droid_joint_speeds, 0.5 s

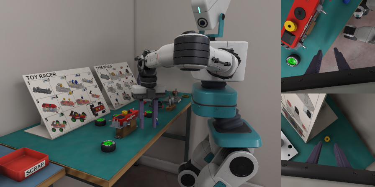R joints 96 68 -101 47 -72 77 -52, 520 -617 79, 25 13 -96, 47 -88 1, 42. L joints 113 64 -114 133 95 -81 0, 331 250 72, 0 0 -100, -92 -40 0, 42. Torso joints 302. Base. Camera 230 1056 392, 16 -96 -22, -99 -16 1

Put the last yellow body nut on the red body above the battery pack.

[-0.07, -0.07, 0.00, -0.04, 0.03, -0.07, 0.11, 0.67, 0.00, 0.00, 0.00, 0.00, 0.00, 0.00, 0.01, 0.67, 0.000, 0.000, 0.000, 0.000]
